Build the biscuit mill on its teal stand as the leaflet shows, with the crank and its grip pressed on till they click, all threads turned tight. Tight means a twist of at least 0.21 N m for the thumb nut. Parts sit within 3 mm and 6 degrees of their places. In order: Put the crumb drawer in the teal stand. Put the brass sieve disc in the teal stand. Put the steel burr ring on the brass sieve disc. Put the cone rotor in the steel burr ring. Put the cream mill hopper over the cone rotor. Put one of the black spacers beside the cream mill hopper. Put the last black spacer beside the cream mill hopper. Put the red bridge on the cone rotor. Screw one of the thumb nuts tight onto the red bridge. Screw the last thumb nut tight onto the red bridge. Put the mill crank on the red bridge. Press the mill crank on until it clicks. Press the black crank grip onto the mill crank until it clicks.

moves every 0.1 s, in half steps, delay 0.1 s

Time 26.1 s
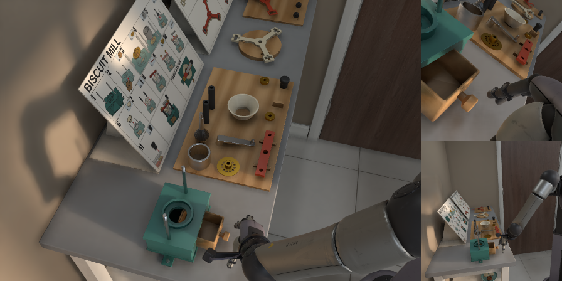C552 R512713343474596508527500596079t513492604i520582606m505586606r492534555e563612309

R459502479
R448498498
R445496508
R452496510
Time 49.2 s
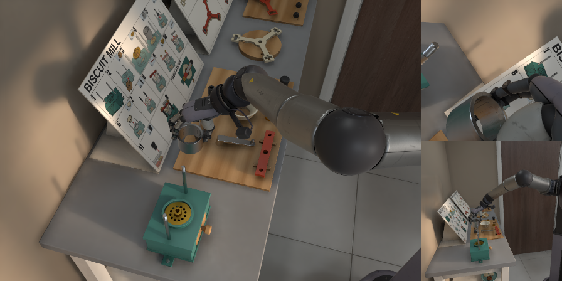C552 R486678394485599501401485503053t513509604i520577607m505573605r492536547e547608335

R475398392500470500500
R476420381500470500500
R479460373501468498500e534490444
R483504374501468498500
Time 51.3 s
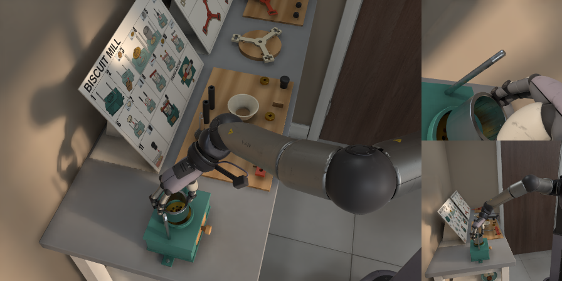C552 R480692360487599494410486459053t513509604i520577607m505574605r492536547e548617326

hold
R503496499
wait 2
R504498501
R505500503496500499500
R507502505494500498500
R507502505491498499500
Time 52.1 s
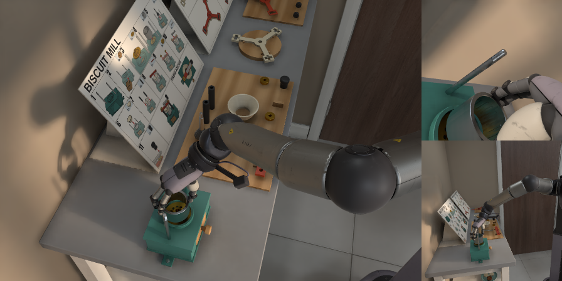C552 R480693360487599493410486460053t513509604i520577607m505574605r492536547e548617327

R505504503
R506508502496498499500
R504510501
R503512499
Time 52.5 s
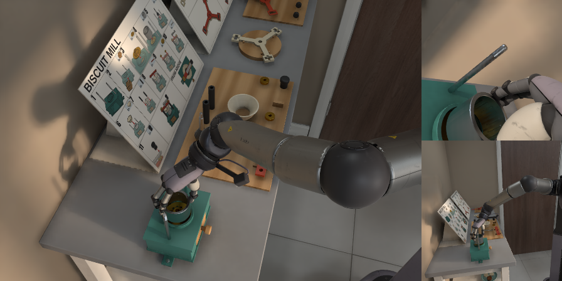C552 R481694361488599490410485459053t513509604i520577607m505574605r492536547e547618328

R503512499
R503512499
R503510499
hold
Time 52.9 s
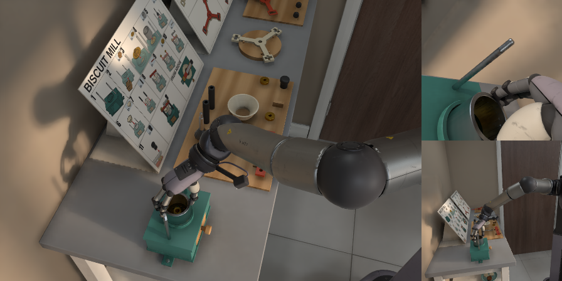C552 R480697361488599489410485459053t513509604i520577607m505574605r492536547e546619329

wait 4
R503498499t500508499i499500500m500493499
Rt499500500i500499500m500499500
Rt500498500i500502500m500501500
Rt500497500i500503500m500503500
Rt500497500i500504500m500504500
Rt500489500i500505499m500508500r500499502
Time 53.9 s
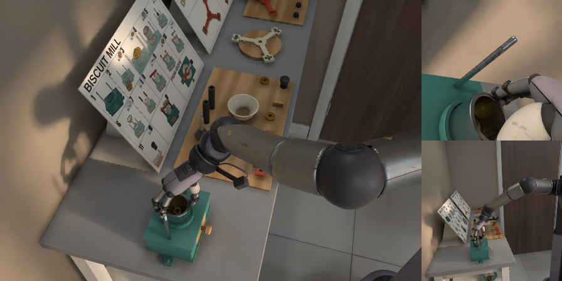C552 R480697361488599489410485459060t513506604i519580607m505577605r492536547e546619329

Ri500506498m500506500r500499504
Ri500506498r500499504
Ri501507498r500499505
Ri501508498r500499505
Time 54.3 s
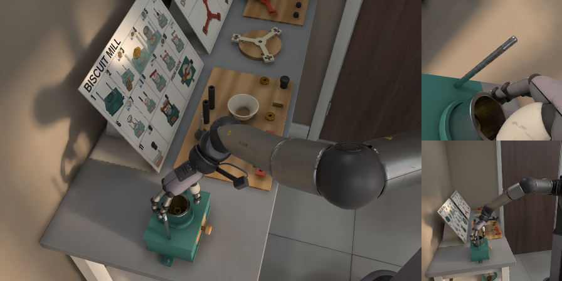C552 R481697361488599489410485459075t513496604i519585606m505582605r492535551e546619329

Ri501505498
Ri500501500
Ri500498501r500500501
Ri500497500
Ri500496500
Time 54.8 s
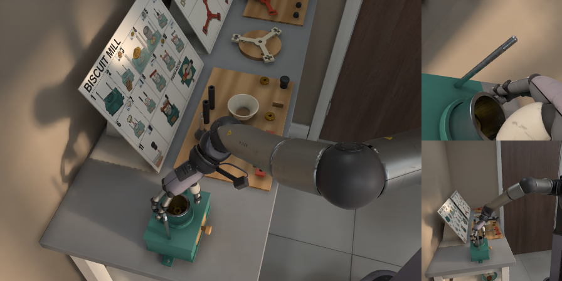C552 R481697361488599489410485459076t513496604i520586605m505582605r492534555e546619329

Ri500498500
Ri500502499
R503486499t500509500i500506498m500492500
R503466499t500512500m500488500
R506438502499506502500t500511500m500488500
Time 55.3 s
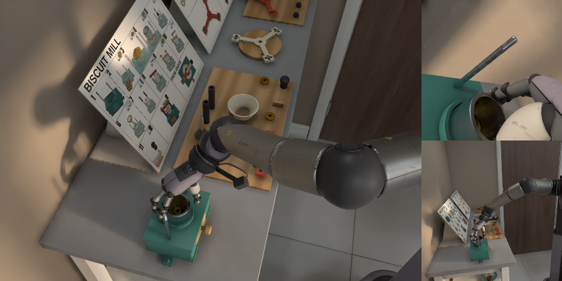C552 R480697361488599489410485459068t513500605i520583606m505579605r492534555e546618329

R508408506499514504500t500511500m500488500
R517392521502526508500t500501500i500502500m500499500e535436473
R527386545503536509500t500505499i500498500m500499499e538436473
R536402574505542511500t500502500i500500499m500496500
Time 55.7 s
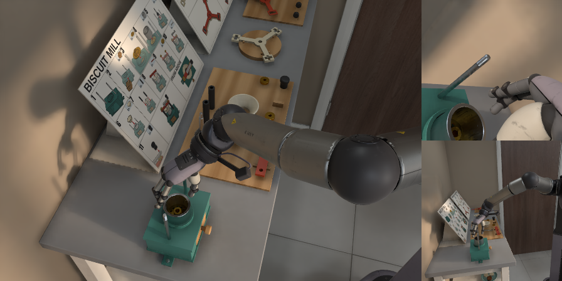C552 R481684362485598491407483466055t513510605i520585606m505569606r492534555e551610326

R541430602503546509500t500504500i500491500m500495500
R539464622504548508500t500504500i500490499m500495500
R532494632504550505500i500489500m500497500
R525518636504548501500t500503500i500489500
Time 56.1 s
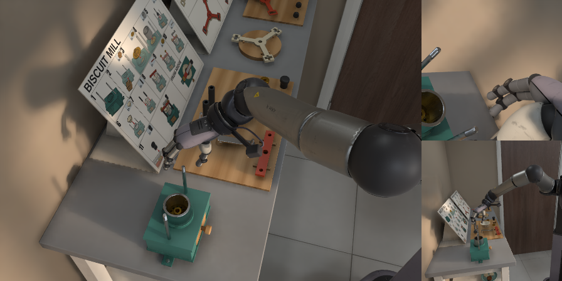C552 R487673378479598497403478489043t513514604i519575605m505564605r492534555e552605328

R517534636502548497500t500499500i500496500m500499500e463530557
R513544636502548494500t500506499i500498500m500496499r500500499
R511550634500548490500t500501500i500497500m500499500r500500501
R512554630498546489500i500495500m500501500
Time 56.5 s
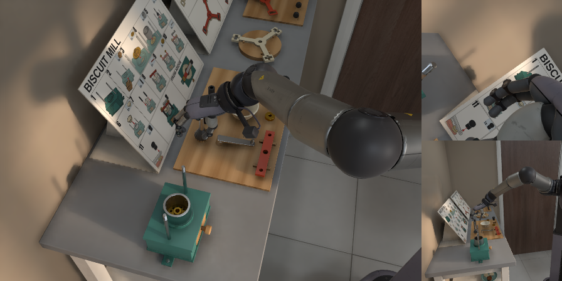C552 R489679399480598503403480514036t513517604i520569605m505561605r492534555e546609337

R515554622496544488500r500500501
R516550606496540488500t500501500i500499500m500501500
R514540585497532491500t500499500i500498500
R512528560499522494500
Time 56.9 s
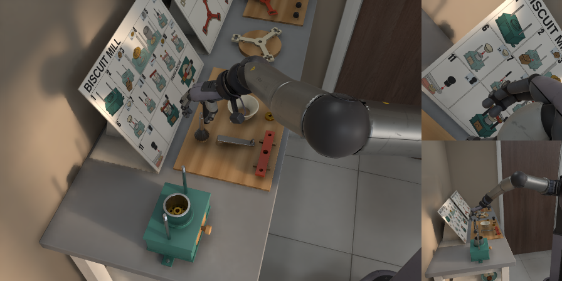C552 R491687418488599505408487536034t513517604i519565605m505563605r492534556e542614349

R509514533499512497500t500499500
hold
hold
hold
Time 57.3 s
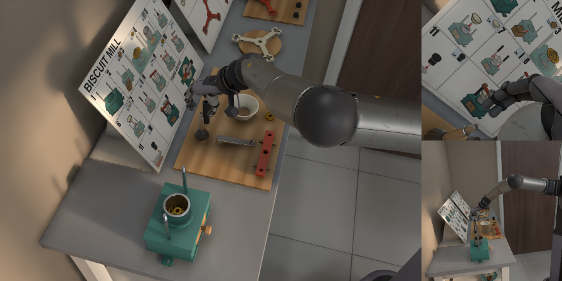C552 R492690424490599505410489543034t513516604i519563605m505563605r492534556e541615352

hold
hold
R501498498
hold
R499500497
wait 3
R503518499t500503500i500496500m500496500e496518499
R503538499t500504500i500495500m500495500
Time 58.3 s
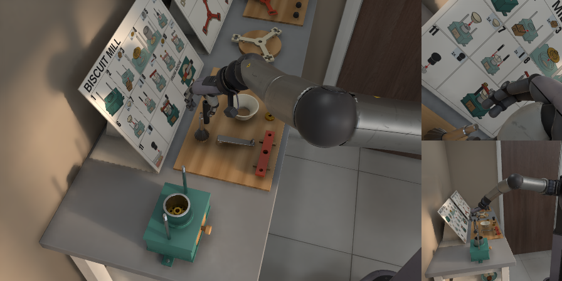C552 R492690424490599505410489543034t513516604i519563605m505563605r492534556e541616352

R503558499500502500500t500504500i500495500m500495500
R500566500t500504500i500495500m500495500
R502566501t500504500i500495500m500495500
R503560499500500500500t500504500i500495500m500495500
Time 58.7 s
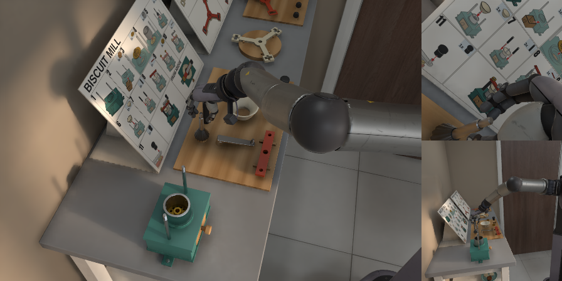C552 R492699424491599505410490543024t513520604i519557605m505556605r492534556e540622353

R503542499t500504500i500494500m500495500
Rt500504500i500494500m500495500
Rt500504500i500494500m500495500
Rt500504500i500494500m500495500
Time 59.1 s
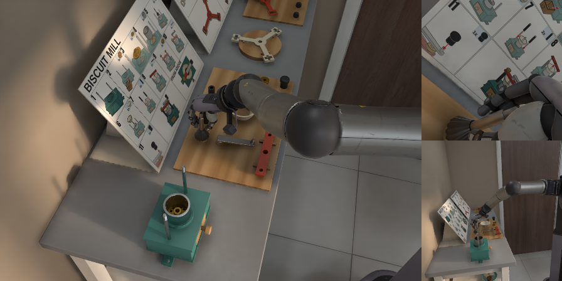C552 R492706424491599505410490543013t513525604i520550606m505550605r492534556e539626354

Rt500504500i500494500m500495500
Rt500504500i500496500m500500499
Rt500501500i500497499m500499499
Rt500506498i499496498m500497498r500500499
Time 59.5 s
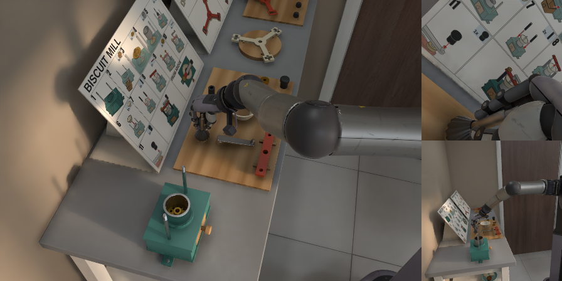C552 R492706424491599505410490543007t513528605i520546606m505548605r492534556e539626354

Rt501511496i499494497m500493498r500500497
Rt501510497m500494498
hold
Rr500500498
Rt501510497r500500498
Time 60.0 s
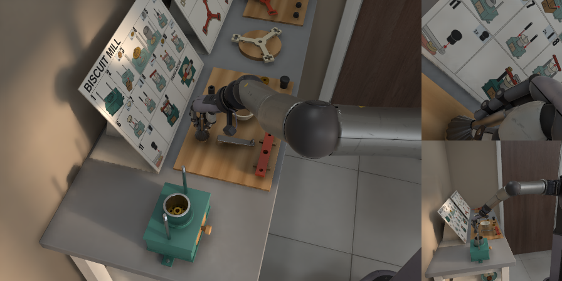C552 R492706424491599505410490543004t513529604i520545605m506547605r492534553e539626355

Rr500500498
R501494498i498495498m499494497r500500498
R501478498t501511496r500500498
R502454494500498500500r500500498e504472491
R499426477500490500500t501512496i499494498r500501498e508456479
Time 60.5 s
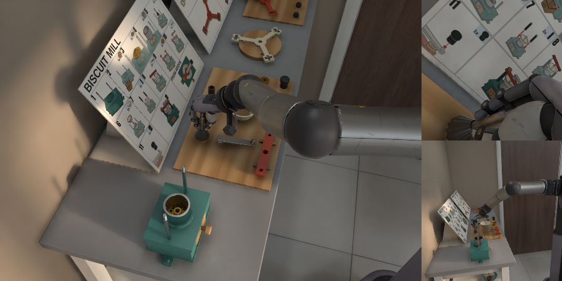C552 R492705424491599505410490543004t513529604i520545605m505547605r492534550e539624354

R496406456500482500500r500501498e512444465
R487396430500472500500t501513496i498493498m500493497
R483394413500466500500r500501499
R474396401500460500500
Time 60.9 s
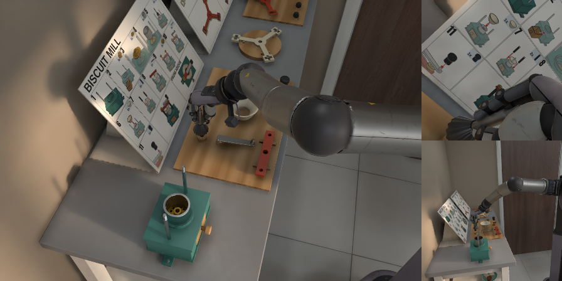C552 R491691417490599504407490534004t513529604i520544606m506547605r492535548e542615347

R467400397500458500500t502514495
R459404394500458500500
R454410390498460499500
R452416386499460497500
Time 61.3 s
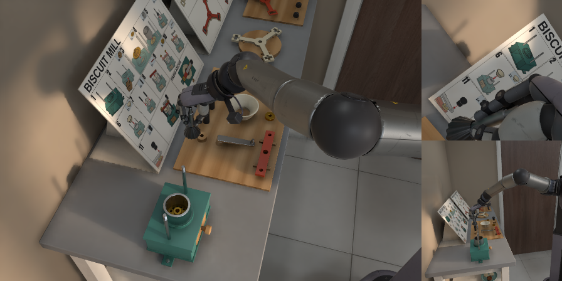C552 R485677401490599502401490513004t513529604i520545606m506546605r492536547e547606340

R454422380499460497500e526476455
R466436374501458498500
R479450366500458500500
R495482363500458500500
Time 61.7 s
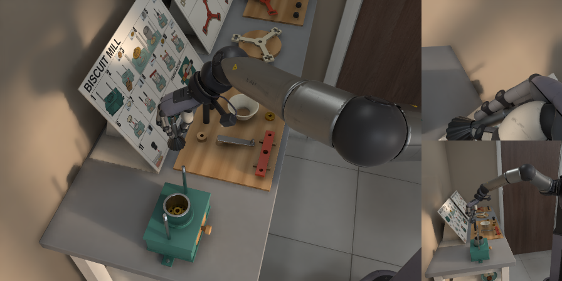C552 R478666383491600500401491492004t513529604i520545606m506546605r492536547e551602332

R511514369500460500500
R518552393500462500500
R518578425500464500500
R514584456498470499500
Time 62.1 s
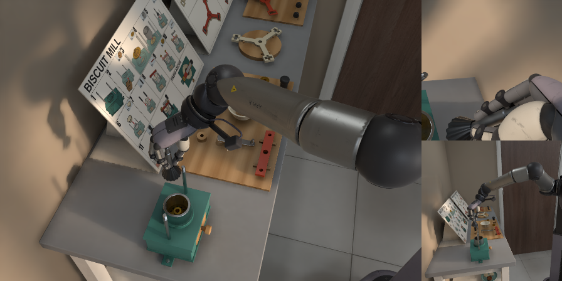C552 R479668364491600498405491471004t513529604i520545606m506546605r492536547e554603325

R509574477498478499500
R505546489500486500500
hold
hold
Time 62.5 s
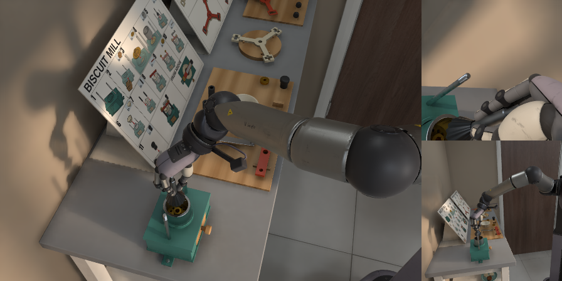C552 R480679360492600497409492460004t513529604i520545606m506546605r492536547e551607326

hold
R503498499
hold
R503498499
R503500499499500502500
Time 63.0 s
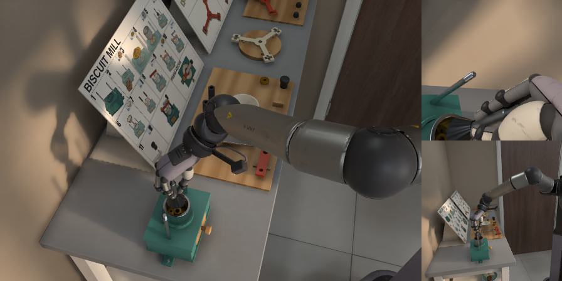C552 R480680360492600497409492459004t513529604i520545606m506546605r492536547e551607326

R504504501498500503500
R504508501495500504500
R504510501
R504510501495500504500
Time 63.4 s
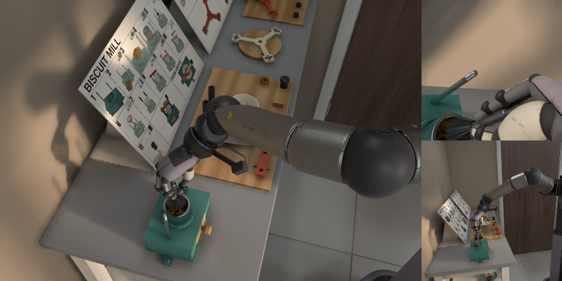C552 R480682360491599495409490459004t513529604i520545606m506546605r492536547e551608327

R504508501
R504508501498500503500
R506510499
R504510498
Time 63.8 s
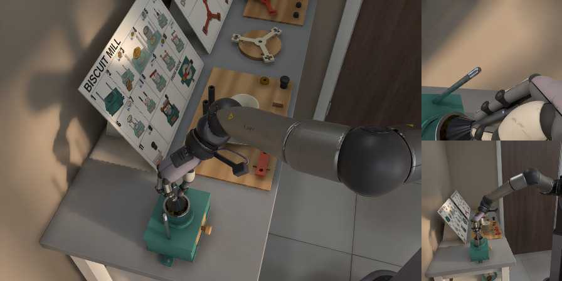C552 R480684360489599494410488459004t513529604i520545606m506546605r492536547e550609328

R503510499
R503510499
R503510499e496514499
R503510499
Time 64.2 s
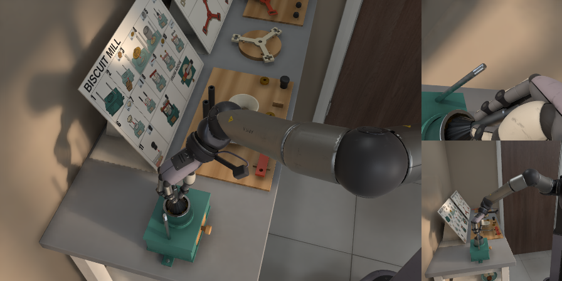C552 R480686360489599493410487459004t513529604i520545606m506546605r492536547e549610328

R503510499t500513495r500501499
R503510499
R503510499
R503512499
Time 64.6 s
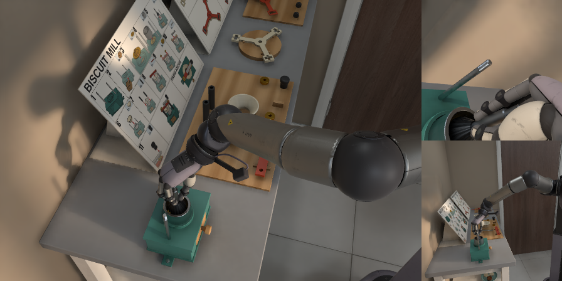C552 R480688360489599494410487459004t513529604i520545606m506546605r492536547e549612328

R503512499
R503512499
R503510499
hold
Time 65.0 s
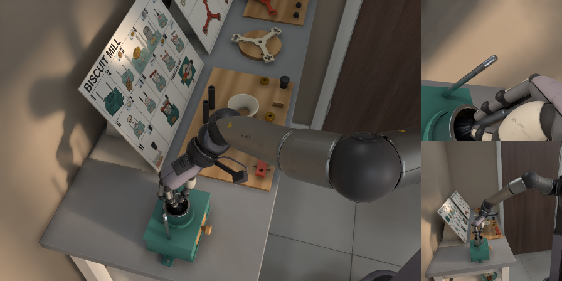C552 R480690360489599494410488459004t513529604i520545606m506546605r492537546e548613328

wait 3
R503498499t500507498i500497499m499496498
Rt500499500i500499500m500499500
Rt500498500i500502500m500502500
Rt500497500i499503500m501503500
